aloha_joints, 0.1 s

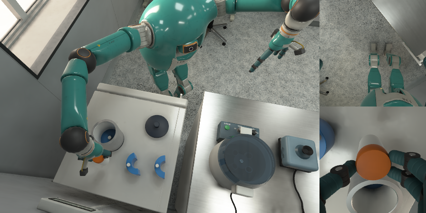R joints -37 122 49 55 -67 92 -78, 433 -645 176, -3 -7 -100, -50 -86 8, 37, tips 0 -28 145, 12 27 147, -12 25 146. L joints 123 57 -59 88 -71 114 -24, 482 135 292, 0 0 -100, 0 -100 0, 126, tips 0 75 145, 12 -74 147, -12 -74 147. Torso joints 422. Base. Camera 682 -484 878, -39 21 -90, 52 85 -3
[2.142, 0.998, -1.032, 1.543, -1.236, 1.989, -0.427, 1.00, 0.000, 0.075, 0.145, 0.012, -0.074, 0.147, -0.012, -0.074, 0.147, -0.646, 2.124, 0.850, 0.965, -1.172, 1.605, -1.356, 0.29, 0.000, -0.028, 0.145, 0.012, 0.027, 0.147, -0.012, 0.025, 0.146, 0.422, 0.000, 0.000, 0.000]

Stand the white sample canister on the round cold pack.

[2.142, 0.998, -1.032, 1.545, -1.236, 1.989, -0.426, 1.00, 0.000, 0.075, 0.145, 0.012, -0.074, 0.147, -0.012, -0.074, 0.147, -0.450, 2.055, 0.876, 1.041, -1.292, 1.775, -1.301, 0.17, 0.000, -0.008, 0.139, 0.012, 0.010, 0.142, -0.012, 0.012, 0.143, 0.422, 0.000, 0.000, 0.000]
